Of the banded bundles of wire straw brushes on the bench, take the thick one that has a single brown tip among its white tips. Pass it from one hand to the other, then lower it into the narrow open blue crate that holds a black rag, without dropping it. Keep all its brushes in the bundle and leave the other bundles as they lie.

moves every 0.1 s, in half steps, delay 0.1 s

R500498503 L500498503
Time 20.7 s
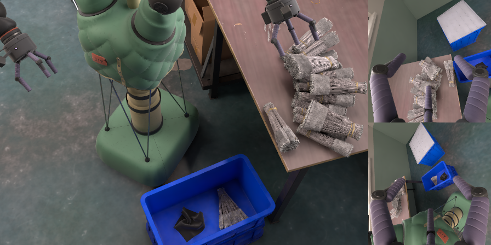C558 R396742441555564446417534455102e368645539 L585716451544562435414508449102e485633507

L500498503502504499500
L500500503506508498500
L498502501511514494500
L500504500515520493500
L499508498518526490500
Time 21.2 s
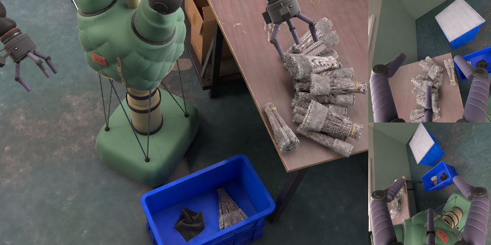C558 R396742441555564446417534455102e368645539 L585716451542564436412512454102e486633506

L499510498522532490500
R501496502 L499510498526534487500
L500510500526534487500
L500510500526534487500
L498510501526536487500
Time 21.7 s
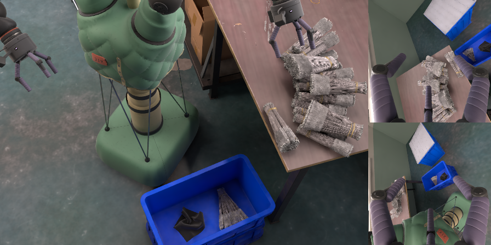C558 R396742441555564446417534455102e368645539 L585719450533571438406526479102e490633506

L497510500526536487500
L499508498526536487500
L499510498527536489500
L500510500527534489500
L498510501526534487500
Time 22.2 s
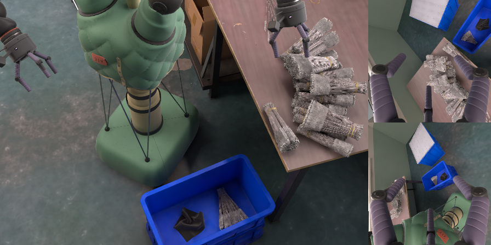C558 R396742441555564446417534455102e368645539 L584722449525580446408536511102e495633505

L498508501527534486500
L498508501527536486500
L500510500526536487500
L500510500526536487500
L500510500526534487500
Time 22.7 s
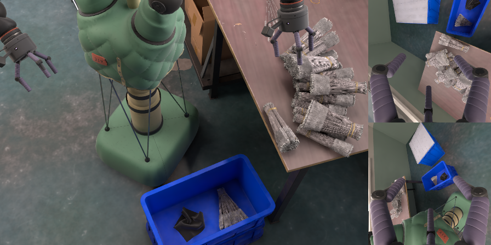C558 R396742441555564446417534455102e368645539 L584725449520588456419540542102e499633505

L500510500526534487500
L501508502526534487500
L500508503526536487500
L500510503527536489500
L500508500526536487500
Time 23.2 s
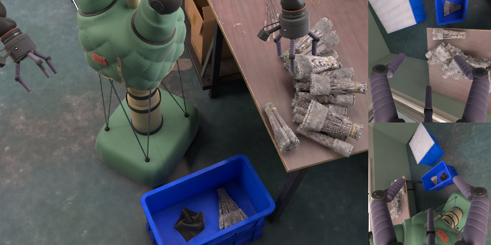C558 R396742441555564446417534455102e368645539 L584727448520593469438536569102e503633505

L500508500526534487500
L500508500526534487500
L498510501526534487500
L500508500527536486500
L501508502527536486500
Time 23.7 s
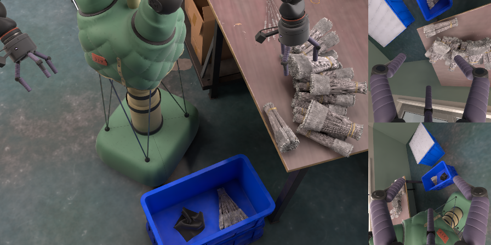C558 R396742441555564446417534455102e368645539 L584730448522596482462526589102e506634504

L501508502526536487500
L501508502526534487500
L500508500526534487500
L500506500524532488500
L500506500522528490500
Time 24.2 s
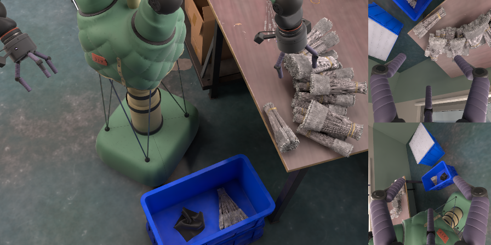C558 R396742441555564446417534455102e368645539 L585732447528596493487511598102e509635503

L501504502518524490500
L501504502515520493500
L501502502512518493500
L500500503509512495500
hold
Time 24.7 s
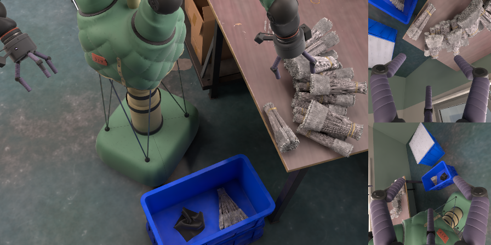C558 R396742441555564446417534455102e368645539 L585734447535594501507497600102e510635502

hold
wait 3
L498494504
hold
hold
hold
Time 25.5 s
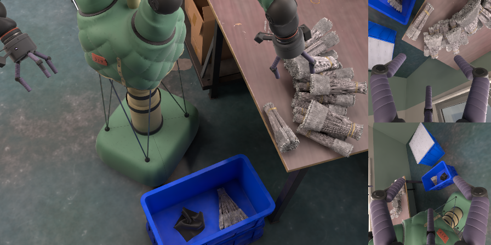C558 R396742441555564446417534455102e368645539 L585734447535594502508495600102e510635502

hold
R498502504 L498500504
R498510504e499514498 L498508504e500512500
R500522503e500526500 L498520504e500524500
R500534503e500538500 L500532503e500538500
R500542503e500546500 L500542503e500548500
R500552503e497552497 L500554503e502554499
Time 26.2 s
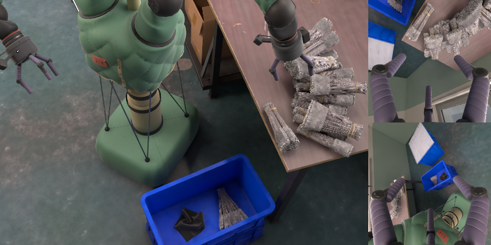C558 R396745441555564446417534455102e368648539 L585737447535594501508495600102e510639502

R500562503e497560493 L500562503e503558497
R500562503e498560494 L500562503e503558497
R498558501e499560496 L500558503e502556499
R497552503e499556498 L498552504e500554500
R498552504e499554498 L498550504e500554500
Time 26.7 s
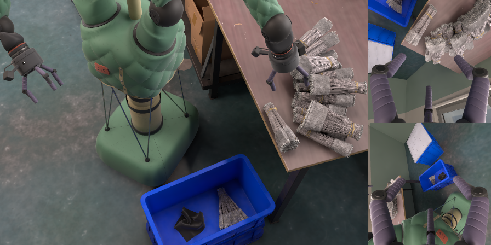C558 R396758441555564446417534455102e367660538 L585751447535594501508495600102e511651502

R498548504e500552500 L500548503e500552500
R500546503e500550500 L500546503e500550500
R500546503e500552500 L500546503e500550500
R500552503e499554498 L500550503e500554500
R500554503e499556498 L500552503e500556500
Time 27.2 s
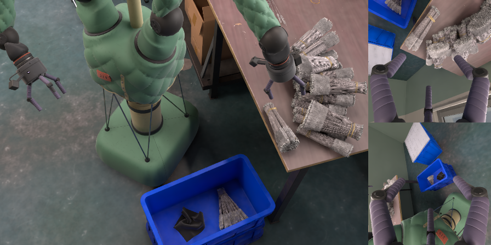C558 R396770441555564446417534455102e367672538 L585762447535594501508495600102e511662502

R500552503e500556500 L500552503e500556500
R500552503e500556500 L500550503e500556500
R500552503e500558500 L500554503e500556500
R498552501e500558500 L500552503e500556500
R498552501e500558500 L498552504e500558500
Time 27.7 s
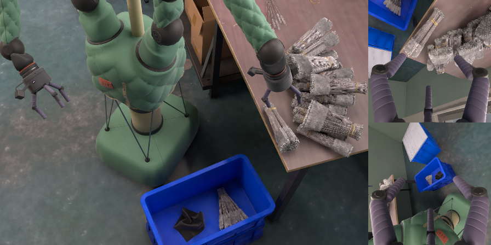C558 R396782441555564446417534455102e367684538 L585774447535594501508495600102e511674502

R500554503e499558498 L500554503e500558500
R500554503e499558498 L500554503e500558500
R500554503e499558498 L498554501e500558500
R500552503e500556500 L498550501e498556501
R500546503e501554502 L500546503e497554503
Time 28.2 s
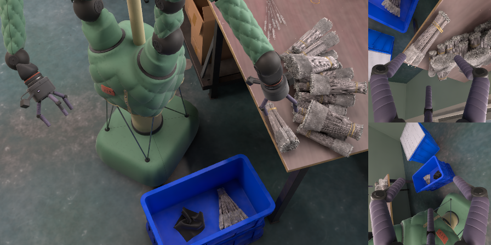C558 R396794441555564446417534455102e367696538 L585786447535594502508495600102e511687502

R500538503e502550506 L500536503e495550504
R498526501e501536504 L500526503e497538503
R500516503e501522502 L498514501e498522501
hold
hold
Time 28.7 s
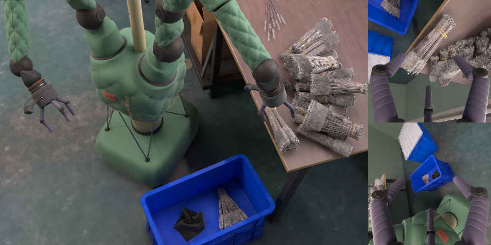C558 R396802441555564446417534455102e368705539 L585794447535594502508495600102e510696503

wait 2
L500498503
hold
L500502503
L507514502
L513532500
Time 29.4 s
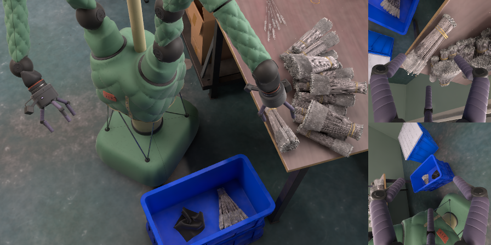C558 R396803441555564446417534455102e368706539 L585795447535594501508495600102e510696502

L523554500
L527568499
L528574500
L526570500
L521560501
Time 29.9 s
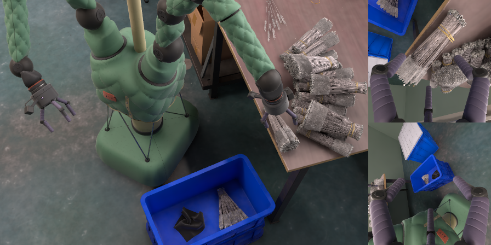C558 R396803441555564446417534455102e368706539 L589807447535594502508495600102e516700496

L515548503
L510534502
L507522502
hold
hold
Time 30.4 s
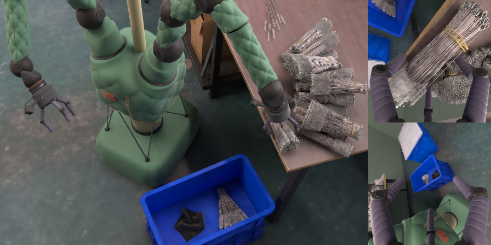C558 R396803441555564446417534455102e368706539 L593817447535594502508495600102e522704492

hold
L500496503500500500460
L500496503500500500460
L500498503500500500460
L500498503499500498460
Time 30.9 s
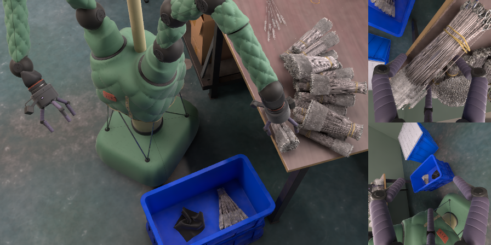C558 R396803441555564446417534455102e368706539 L593818447535594502508495600095e522705491

L500498503497500500460
L500498503498500501490
L500498503500498500490
L500498503500500500490
hold
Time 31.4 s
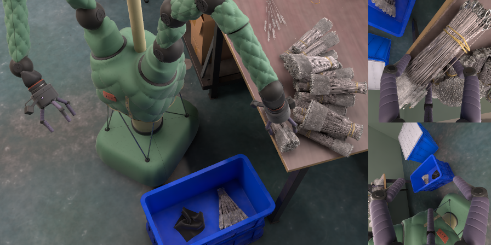C558 R396803441555564446417534455102e368706539 L593818447535594501508496600086e522705491

hold
hold
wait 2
R503494500497494503472 L496486501
R506492498492490506500 L492470499
R512490496488482510500 L482448497500498500500
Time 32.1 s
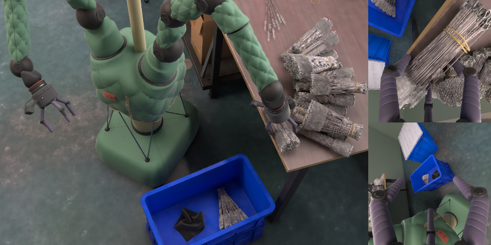C558 R396803441555564446417534455102e368706539 L593818447535594501508496600086e522705491

R516488495484478513500 L471428493498496501500
R519486492481472515500 L444422489501492507500
R522486490480468516500 L419426483501488514500
R524484488478464518500 L394450481503482523500
R525484490477464519500 L379476477504476527500
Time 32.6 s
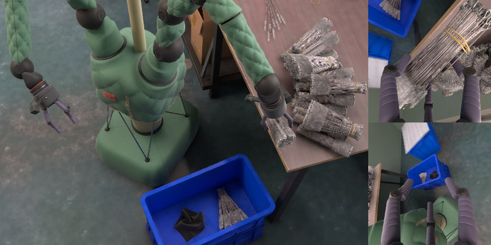C558 R400801439558564449424520438074e369706537 L584806445532595504504494600086e516700497

R525484490477464519500 L369498475505472532500
R525484490475464517500 L366508475505472532500
R525484490475464517500 L365512476505472532500
R525484490477464519500 L365512476507472533500
R525482490477464519500 L365512476505472535500
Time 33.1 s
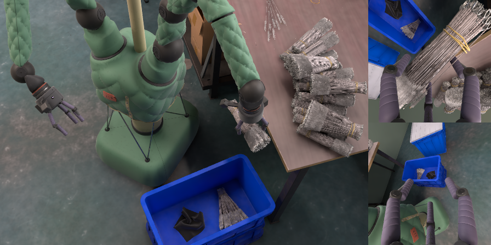C558 R405798436562564455443497418074e370706534 L557805440510599512487489599086e515699497

R525482490477464519500 L365514476505470535500
R525484490477464519500 L365514476505470535500
R525484490477464519500 L365512476507470533500
R525484490477464519500 L365510473505472532500
R524484488475464517500 L365512473507472533500
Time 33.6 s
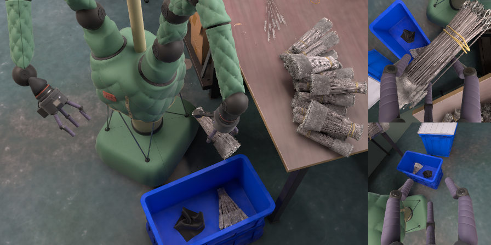C558 R411795433564566461469476408074e372706530 L529809434483597517470479593086e516701493

R522484490475464517500 L365512473505472535500
R525484490477464519500 L366512475505470535500
R525484490477466519500 L366510475505470532500
R525484490477466519500 L366510475505470532500
R525484490477464519500 L366510475507472533500
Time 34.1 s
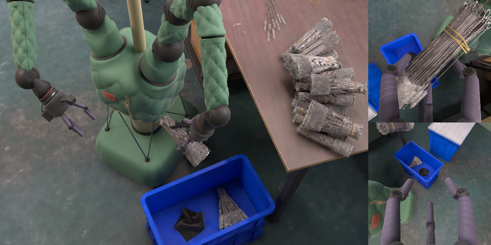C558 R416792430564569467499457410074e375706527 L500812429457589515458465584086e516703487

R524484491477464519500 L366510472505470535500
R525484490477464519500 L368510474505470535500
R522484490477466519500 L370510474505470532500
R522484490478468518500 L380508476506474529500
R519486492481470515500 L391508477504476527500
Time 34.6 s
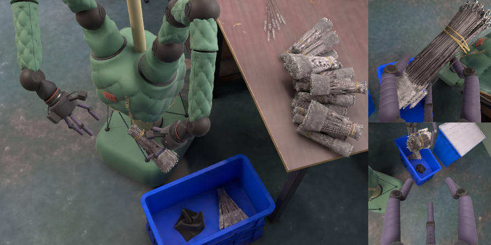C558 R422789428562573471530445422074e378706524 L471816423435575508452450572086e515707480

R518488493484474513500 L407506480503478523500
R513488494485478510500 L421504485504482520500
R510490497488484507500 L437502489503486516500
R509492498491488508500 L452500492502488512500
L472498494501492507500
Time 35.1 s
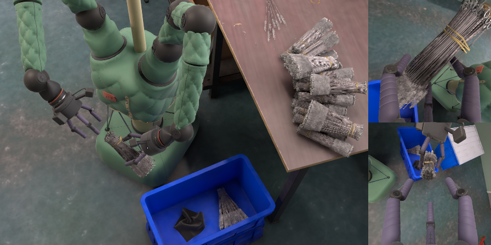C558 R425787425560576474549440437074e381706521 L451818419423563501451439563086e512712473

hold
R500496503
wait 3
L500494503
R498494504
hold
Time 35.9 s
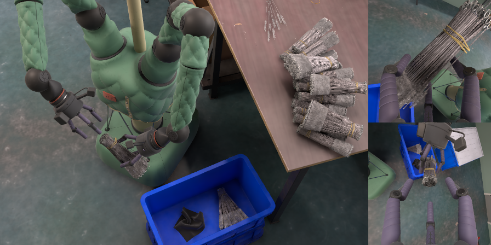C558 R426787425559577474552440439074e381706521 L448818418421561498451437561086e512713472

hold
hold
R510510500
R521526494
R534542488502498499500
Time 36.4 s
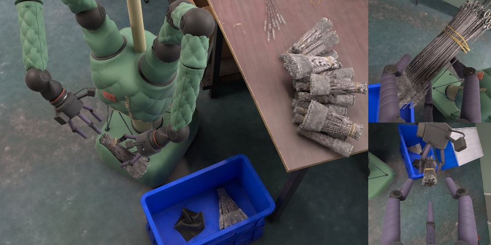C558 R427788425559577474552440439074e381706521 L448818418421561498451437561086e512713472

R540550486
R539548484
R534542488
R524528491
R517518496
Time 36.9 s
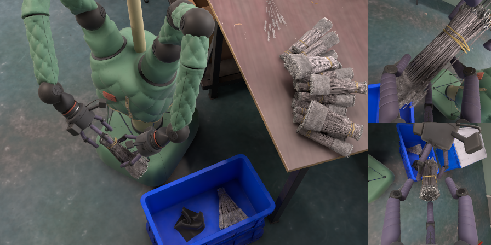C558 R435798421559577475552440439074e384710513 L448818418421561498451437560086e512713472

R509508498
hold
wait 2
R500498503500500500460
R500498503500500500460
R500496503500500500460
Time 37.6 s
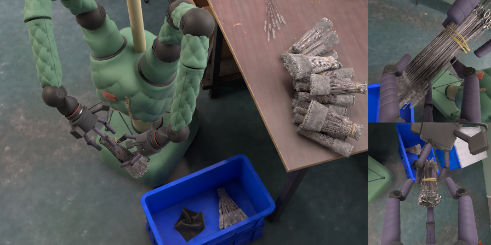C558 R436800421559577475552440439074e385711511 L448818418421561498451437561086e512713472

R500496503499500498460
R500496503499500498460
R501496504500500500460
R501496504500500500490
R500496503500500500490
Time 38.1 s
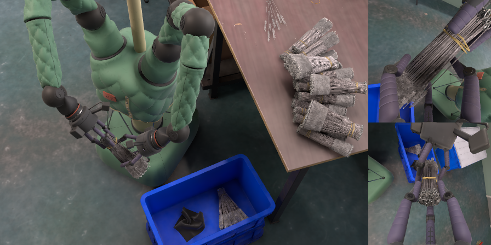C558 R436800421559577475552440439040e385711511 L448818418421561499451437561086e512713472

R500496503500500497490
hold
hold
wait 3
L497498503498500501513
hold
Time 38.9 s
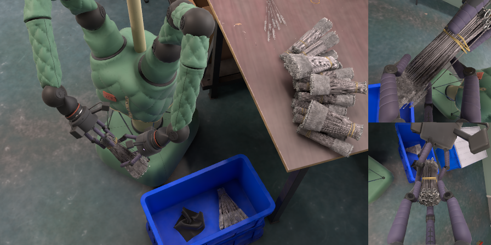C558 R436800421559577475552440439039e385711511 L448818418421561499451437561086e512713472

hold
hold
hold
R498494501499500498500
R498492501
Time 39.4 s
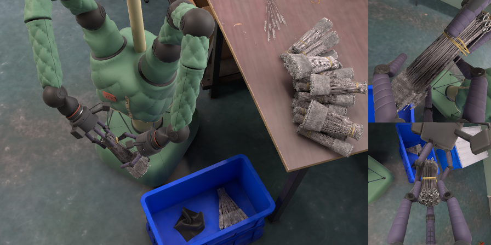C558 R436801421559577476552441439039e385711511 L448818418420560498451437561099e512713472

hold
hold
hold
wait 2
L507492502
L518482503
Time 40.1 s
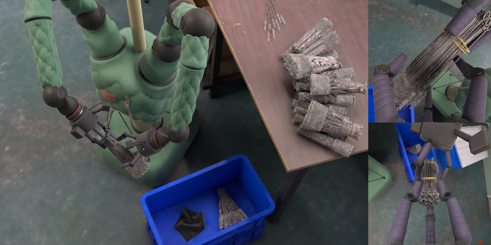C558 R436801421559577475552441439039e385711511 L448818418420560498451437561099e512713472

L535470502
L552456504
L571444504
L588432503500498500500
R503500500500500500500 L604432501500494500500
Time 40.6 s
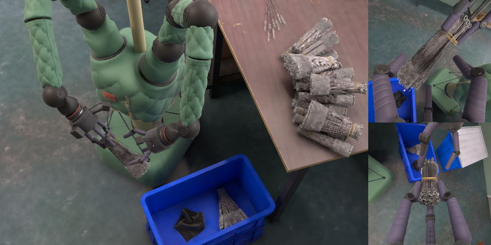C558 R436801421559577475552441439039e385711511 L458811418420560498451437561099e514710477

R510510500501502502500 L616438496500490500500
R520526496504504505500 L622448488499484498500
R532540495506508508500 L627456485499480498500
R542560492509512511500 L627460482500478500500
R556576490513514516500 L629462481500478500500
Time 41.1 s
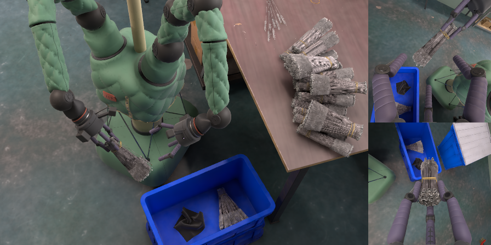C558 R440807420554581476553445435039e388713508 L483799416421560489445438556099e517705486

R562590488515516516500 L627464482500478500500
R568596486517516517500 L623466483499478498500
R568598486515518519500 L613470483500478500500
R571598486516518520500 L598472485500482500500
R571598486516518520500 L584476489500484500500
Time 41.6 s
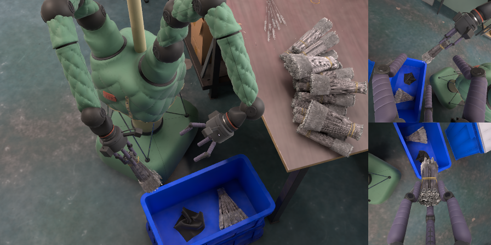C558 R453825416540589481551460424039e401721495 L508793411423560477437438547099e520704488

R571598486516518520500 L569478490499488498500
R567594487515518519500 L549484494499490498500
R564586490514516517500 L527488499
R556576490513514516500
R549564491510512512500
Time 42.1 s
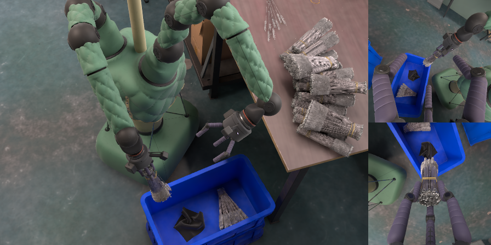C558 R469849412522597490545481413039e420737482 L522789409426560470433438541099e523705487

R541554493509510511500
R532540495506510508500
R522528498505506506500
hold
hold
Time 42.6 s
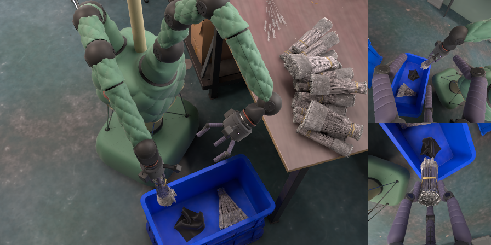C558 R477861411513599496540491409039e431751477 L522789409426560470433438541099e523705487

hold
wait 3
R498490501
hold
hold
hold
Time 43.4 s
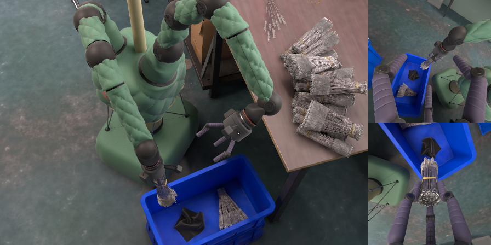C558 R477861411513599496540491409039e432752477 L522789409426560470433438541099e523705487

hold
R501512502
R501532502
R503556503497500500500
R504572502
R505590503
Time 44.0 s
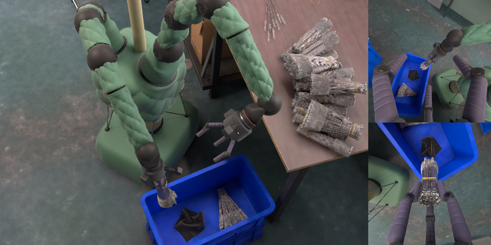C558 R477866410513599495540490409039e432756476 L522789409426560470433438541099e523705487

R505606503
R504616505
R503618503
R500616503
R498612501
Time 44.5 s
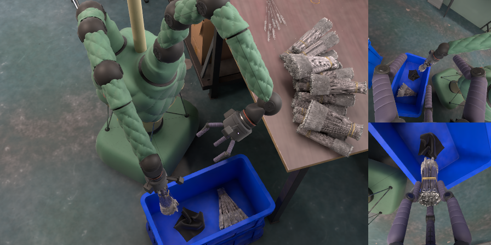C558 R478890411513599495540490409039e435774473 L522789409426560470433438541099e523705487

R500602503
R500592503
R500578503
R498564501
R500550500
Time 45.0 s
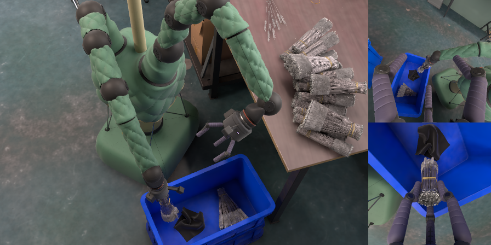C558 R478913411513599495540490409039e437796473 L522789409426560470433438541099e523705487

R500538500
R500526500
R498514501
R498504501
hold
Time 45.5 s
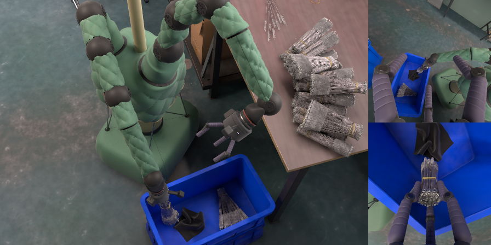C558 R478923411513599495540490409039e438808475 L522789409426560470433438541099e523705487

R500496503500502500500
hold
hold
hold
R498492501499500498530
hold
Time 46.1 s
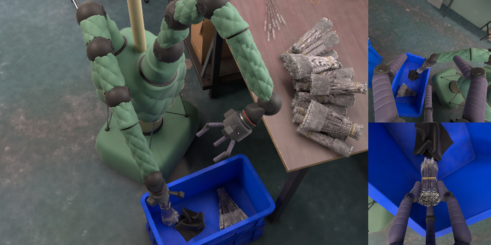C558 R478924411513599495539490409039e438808475 L522789409426560470433438541099e523705487

hold
hold
hold
hold
hold
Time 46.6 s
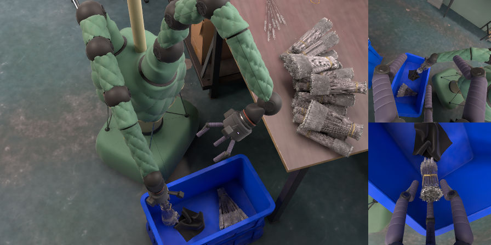C558 R478923410513599494539489409051e438807475 L522789409426560470433438541099e523705487

hold
hold
hold
hold
hold
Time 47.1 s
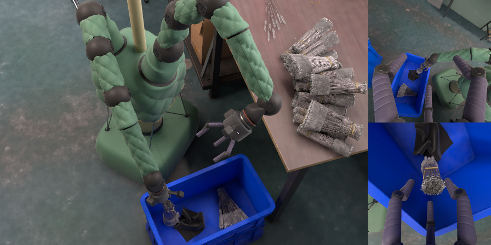C558 R478923411513599494539489409069e438808475 L522789409426560470433438541099e523705487

hold
hold
R501492502
R501482502
R503468500
R503452500
